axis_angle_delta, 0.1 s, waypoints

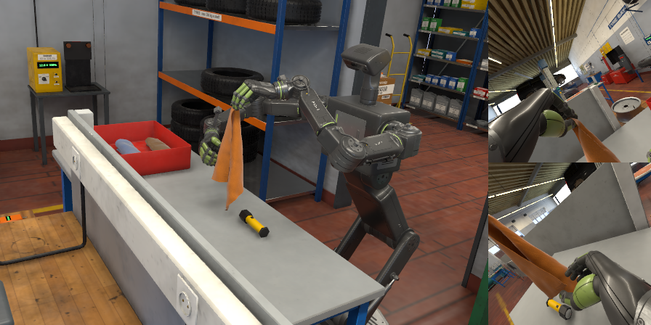R 545 -189 1051, -16 95 -28, 99 16 0, 28, tips 15 25 125, 21 68 126, 4 69 126, -12 69 121, -28 71 109. L 565 -80 1274, 61 -30 -73, -73 15 -67, 0, tips 15 -43 124, 23 -52 126, 3 -50 125, -12 -47 122, -28 -49 109. Base. Camera 1403 1254 1670, -52 -78 -36, -85 53 8

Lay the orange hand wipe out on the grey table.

right position: 0.0 1.6 -0.5; rotation: -0.84 -0.32 -0.44 0.4; gripper: 2.8; thumb: 0.1 0.0 0.0; index: 0.0 0.0 0.0; middle: 0.0 0.0 0.0; ring: 0.0 0.0 0.0
left position: 0.1 0.1 0.0; rotation: -0.15 0.23 -0.96 0.8; thumb: 0.3 -2.9 -1.4; index: -0.3 1.8 -0.8; middle: 0.2 0.8 -0.4; ring: 0.0 0.0 0.0; little: 0.0 0.0 0.0
base: 0.0 0.0 0.0
